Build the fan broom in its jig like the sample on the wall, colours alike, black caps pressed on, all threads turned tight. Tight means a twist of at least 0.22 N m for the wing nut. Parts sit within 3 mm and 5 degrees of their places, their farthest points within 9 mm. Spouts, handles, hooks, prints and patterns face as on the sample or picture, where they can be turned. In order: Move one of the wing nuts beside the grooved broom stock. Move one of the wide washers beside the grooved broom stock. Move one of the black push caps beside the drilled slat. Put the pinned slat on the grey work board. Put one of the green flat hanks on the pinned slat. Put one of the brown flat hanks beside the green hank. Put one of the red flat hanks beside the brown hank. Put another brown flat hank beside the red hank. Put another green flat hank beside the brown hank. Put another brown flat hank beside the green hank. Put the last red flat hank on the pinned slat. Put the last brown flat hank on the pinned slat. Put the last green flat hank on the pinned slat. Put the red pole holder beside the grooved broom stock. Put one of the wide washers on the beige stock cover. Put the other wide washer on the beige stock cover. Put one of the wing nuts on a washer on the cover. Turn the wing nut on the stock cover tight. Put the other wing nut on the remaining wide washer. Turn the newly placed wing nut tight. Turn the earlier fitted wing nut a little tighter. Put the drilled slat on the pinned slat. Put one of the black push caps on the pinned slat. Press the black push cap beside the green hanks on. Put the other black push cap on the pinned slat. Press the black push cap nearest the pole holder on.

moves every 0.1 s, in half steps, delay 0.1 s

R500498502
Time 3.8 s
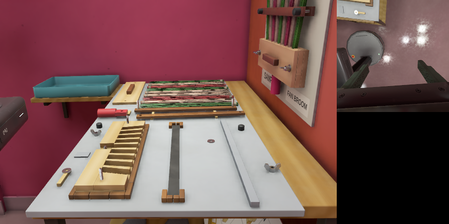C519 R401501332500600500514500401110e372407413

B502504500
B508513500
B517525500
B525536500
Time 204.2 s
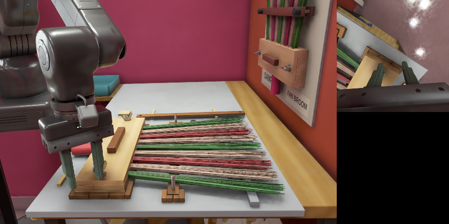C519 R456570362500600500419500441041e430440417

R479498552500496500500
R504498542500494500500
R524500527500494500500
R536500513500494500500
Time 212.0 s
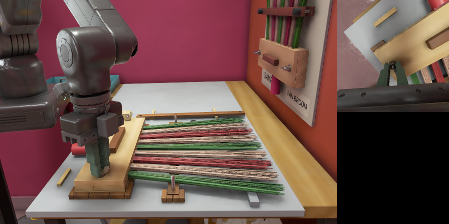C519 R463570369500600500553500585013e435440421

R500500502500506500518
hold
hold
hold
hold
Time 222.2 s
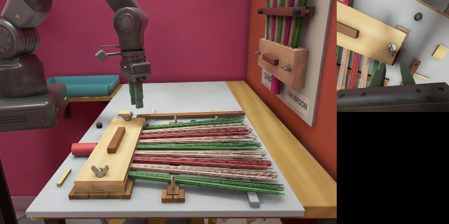C519 R477562446500600500444500583031e438423469

R542500523500418500500
R542498523500418500500
R542498521500418500500
R540500520500418500500
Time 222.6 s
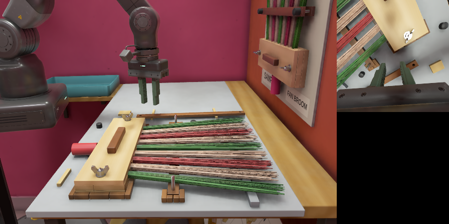C519 R486562451500600500407500536031e442425472

R540500520500418500500
R540498520500418500500
R540498520500418500500
R542498521500416500500
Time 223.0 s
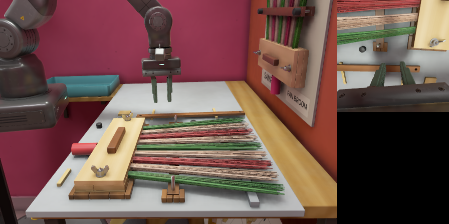C519 R495562455500600500403500476031e445428474

R542498523500416500500
R540500522500418500500
R540498520500418500500
R540500520502418500500
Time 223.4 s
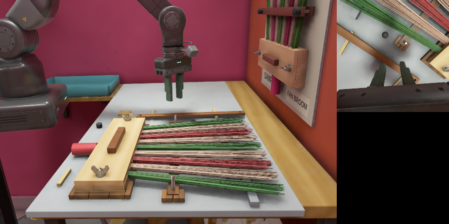C519 R505562460500600499435499424031e449431477

R540506520502420500500
R538514520500424498500
R533530517500434498500
R526544513500450500500
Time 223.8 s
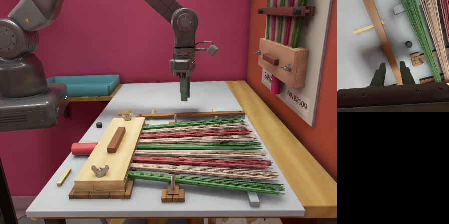C519 R513566464500600500484500401031e455437479

R513546507500470500500
R503536503
R498518500500496498500
hold
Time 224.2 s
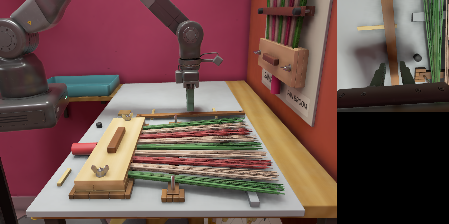C519 R515574464500600500499500400031e460442480

R498498501
hold
hold
hold
R499508498
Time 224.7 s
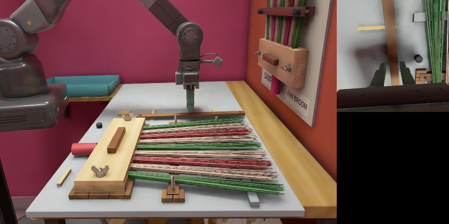C519 R515574465500600500499500400031e460442480

R499518498
R499522498
R500518500
R498510501
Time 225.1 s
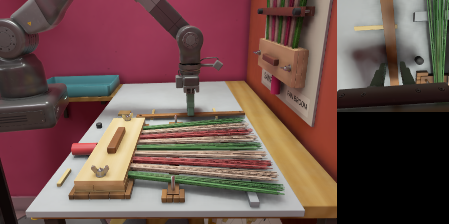C519 R515578464500600500499500400031e462445479

R498502501
hold
hold
R498498500500502500469
hold
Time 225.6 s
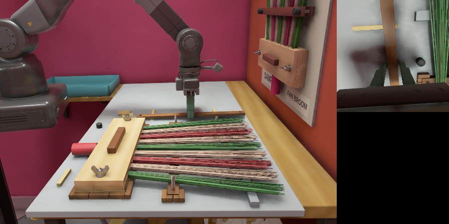C519 R515578464500600500499500400031e462445479

hold
hold
hold
hold
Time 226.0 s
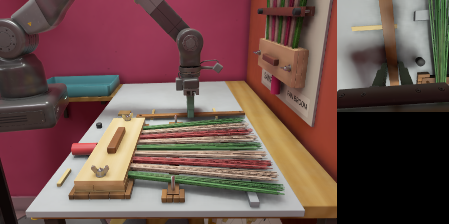C519 R515578464500600500498500400021e462445479

R498492501
R498482501
R499462498500498500500
R498440493500496500500
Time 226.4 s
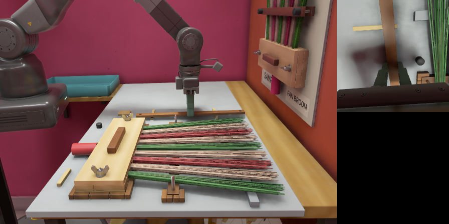C519 R515576464500600500498500400021e460442479

R494430476500482500500
R486434447500460500500
R479454420500442500500
R475478403500432500500
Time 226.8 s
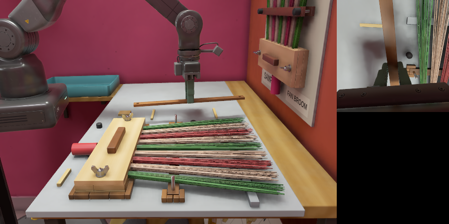C519 R513563456500600500519500402021e453435473

R474494399498426500500
R476498397498424500500
R474498399498424500500
R474500399500424500500
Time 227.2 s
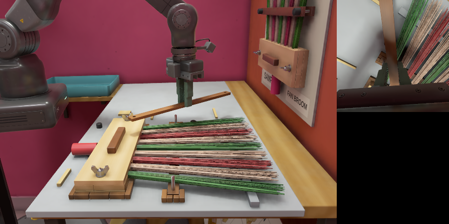C519 R508561435500600500567500425021e451435461

R475500401500426500500
R476502405498430500500
R478508416498438500500
R481512429498448500500
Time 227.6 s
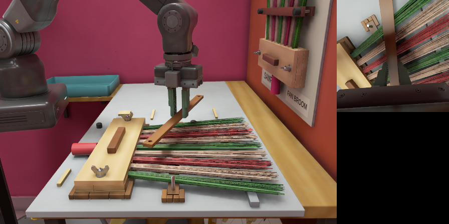C519 R503562414500600501595500469021e450437449

R486516449498460500500
R491520471500476500500
R495518486500488500500
hold
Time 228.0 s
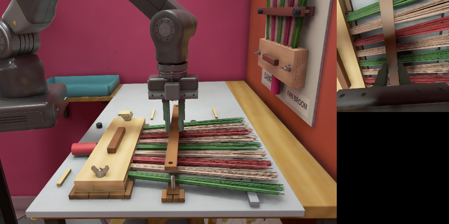C519 R501566404500600501600500494021e451440444

hold
hold
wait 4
R497506503
R497512503500502500500
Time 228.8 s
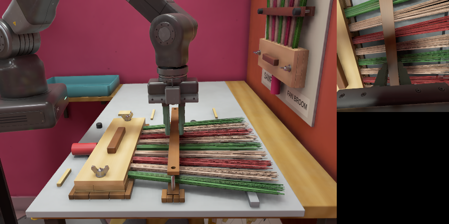C519 R501567404500600500600500495021e452441444

R499510504
hold
hold
hold
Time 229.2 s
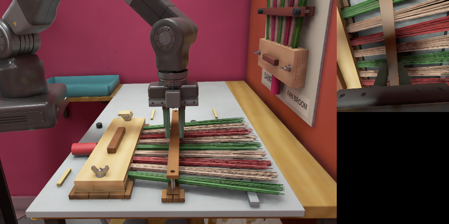C519 R501569404500600500600500494021e452442444

R498498501
R496500501
R496504501
R498508501
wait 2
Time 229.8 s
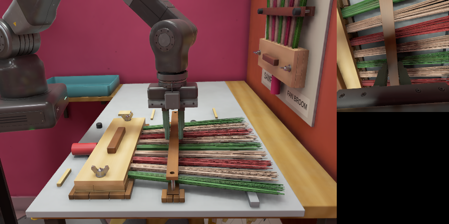C519 R500570404500600500600500494021e453442444

hold
R498502501
R498508500
R498512500
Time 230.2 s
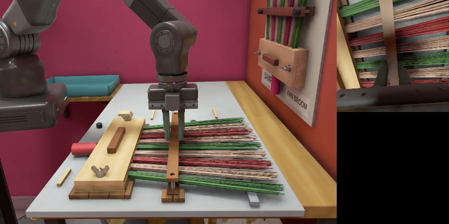C519 R500571404500600500600500494021e453443443

R498510501
R497508503
R500506502
hold
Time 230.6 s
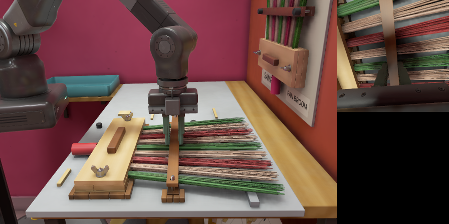C519 R500574404500600500600500494021e454444443

R498500501
R498500501
hold
R498500501500500500510
R498500501500500500506
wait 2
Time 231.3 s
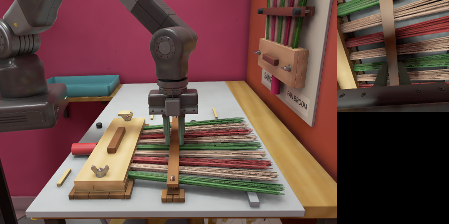C519 R500574404500600500600500494031e454445443

R498498501
R498486501
R500474506
R507470529
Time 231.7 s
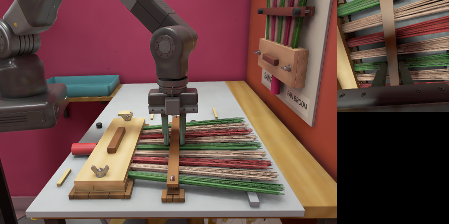C519 R501571404500600500600500494027e453443443

R517476556
R523484580
R528490594
R529496598
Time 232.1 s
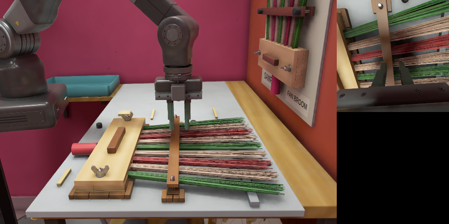C519 R506568419500600500600500494027e454440453

R530498596
R530502596
R528506594
R525512581
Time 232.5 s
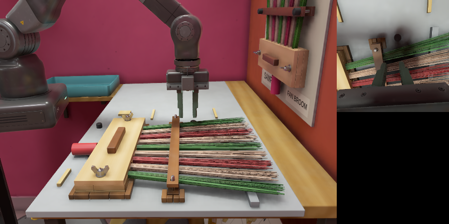C519 R513569440500600500600500494027e457440465

R519516565
R512520542
R506520524
R502514509
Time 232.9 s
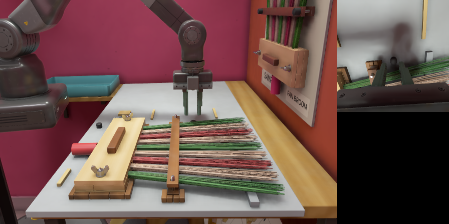C519 R516573449500600500600500494027e460443471

hold
hold
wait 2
R499510498498500500500
R498522493
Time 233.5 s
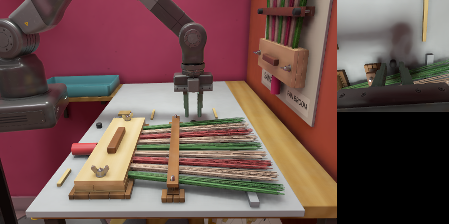C519 R516574450500600500600500494027e461444471

R497528495
R499522498
R498512500
hold
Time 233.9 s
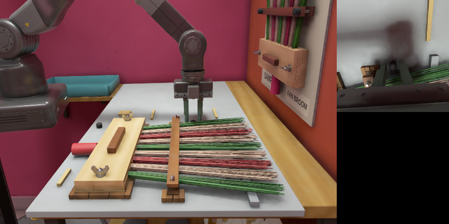C519 R516579449500600500600500494027e464447470

hold
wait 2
R498498501500500500473
hold
hold
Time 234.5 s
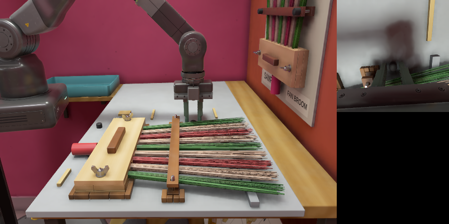C519 R516579449500600500600500494017e464447470

hold
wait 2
R500490502
R500472502
R496452499
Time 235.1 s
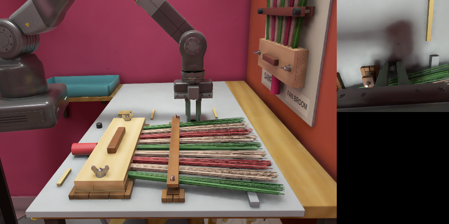C519 R516577449500600500600500494017e462445470

R492438498
R482434498
R466440496
R452458492
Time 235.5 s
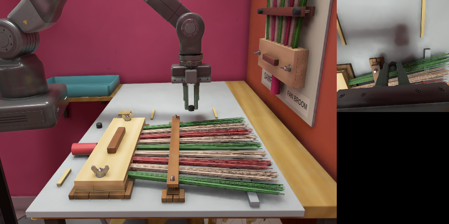C519 R512564448500600500600500494017e454436470

R449480489
R457500491
R470510495
R484510498
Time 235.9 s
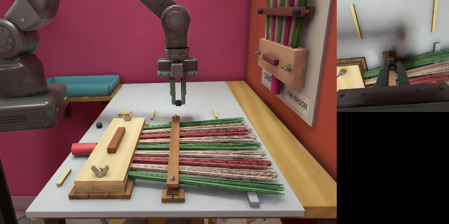C519 R504563446500600500600500494017e450432469

R492504500
hold
hold
hold
R497510495
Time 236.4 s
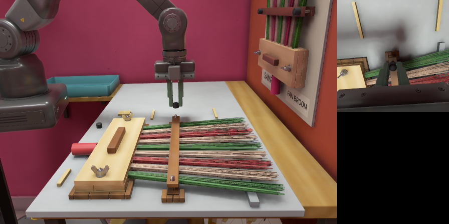C519 R503564446500600500600500494017e450432469

R495522488
R494522490
R497514497
hold
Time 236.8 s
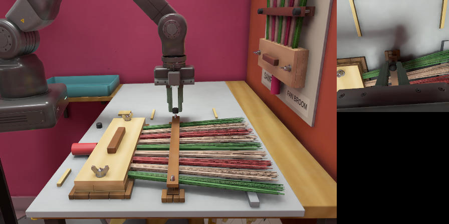C519 R503568444500600500600500494017e452435468

hold
hold
R498504501
R498510500
R498508500
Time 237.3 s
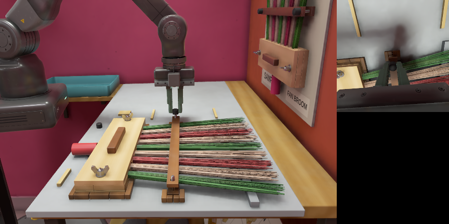C519 R502569445500600500600500494017e453435468

hold
hold
R498502501
R498506501
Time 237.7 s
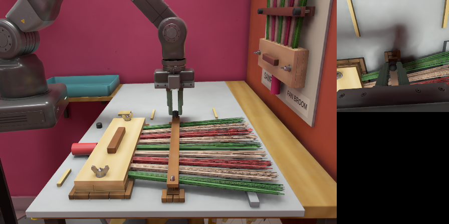C519 R502570444500600500600500494017e453436468

hold
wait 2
R498500501500500500510
R498500501500500500508
hold
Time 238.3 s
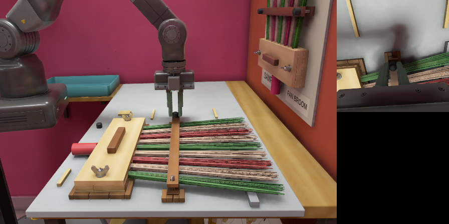C519 R502570444500600500600500494017e454436468

hold
hold
hold
R498490500
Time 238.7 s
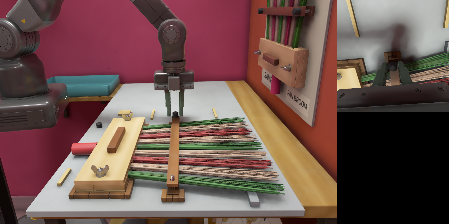C519 R502571444500600500600500494025e454436468

R498476500
R498474500
R498486501
hold
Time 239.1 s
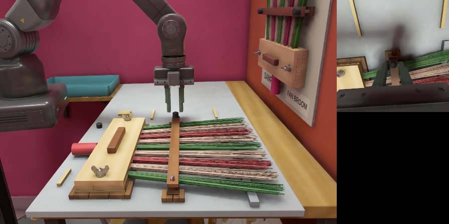C519 R502567444500600500600500494025e452434468

hold
hold
R498498500500500498475
hold
R498498501500500500500
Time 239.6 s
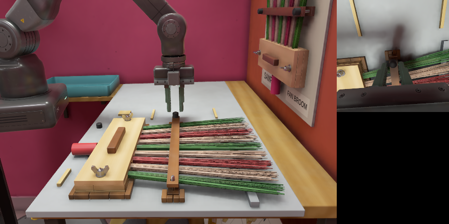C519 R502567444500600500600500494025e452434468

hold
hold
hold
R498502500
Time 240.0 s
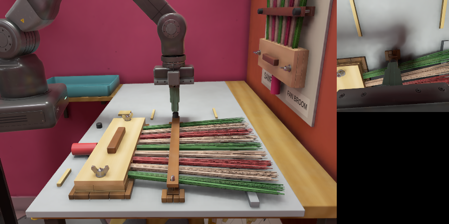C519 R502567444500600500600500494000e452434468

R498506500
R500508500
hold
R498502501
